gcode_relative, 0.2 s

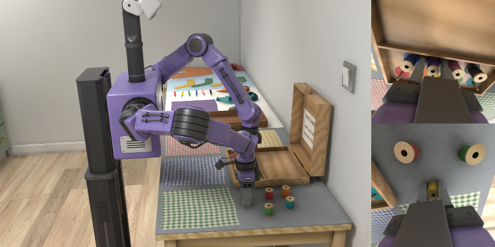R 415 -240 17, 1 0 -100, 0 -100 0, 27. L 474 48 28, 0 0 -100, 0 -100 0, 42. Base. Camera 230 -1493 762, -1 94 -34, 100 -1 -5

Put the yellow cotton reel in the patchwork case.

T1 G91 G1 X0.1 Y-0.2 Z8.9 A0.0 B0.0 C0.0 S21.4
T2 G91 G1 X0.1 Y-0.3 Z9.8
